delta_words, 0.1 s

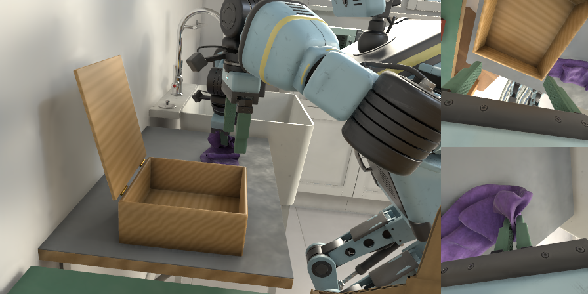R 46 349 1011, 12 89 45, 23 -46 86, 8. L 44 211 641, 0 100 0, -14 0 99, 109. Base. Camera 404, 3 35 94, 100 -9 0

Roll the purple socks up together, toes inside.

R right 1 down 9 away 4 tipaway 9 tipright 3 open 1 L down 1 near 1 B500500500
